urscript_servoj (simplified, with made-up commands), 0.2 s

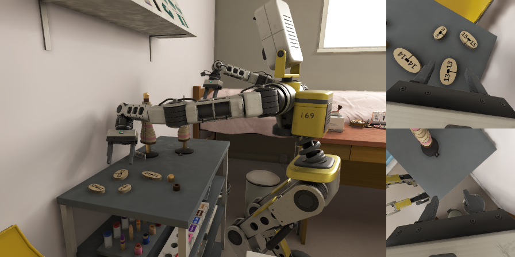R joints 101 40 -81 78 -72 92 -38, 521 -167 239, 6 33 -94, 98 -17 0, 60. L joints 79 43 -81 50 -123 108 128, 499 492 64, -32 45 -84, 81 58 0, 72. Torso joints 284. Base. Camera -233 1014 391, 58 -78 -23, -81 -59 0
right: servoj([1.7677, 0.6966, -1.4206, 1.3688, -1.2533, 1.6013, -0.6607])
right: rq_move(117)
left: servoj([1.3859, 0.7495, -1.4101, 0.8646, -2.1422, 1.8887, 2.2391])
left: rq_move(87)
set_torso([0.284])
set_base([0.000, 0.000, 0.0000])

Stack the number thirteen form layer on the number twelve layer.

right: servoj([1.7678, 0.6953, -1.4208, 1.3674, -1.2533, 1.6015, -0.6613])
left: servoj([1.3487, 0.7354, -1.4127, 0.8367, -2.1437, 1.8455, 2.2456])
set_base([0.000, 0.000, -0.0001])
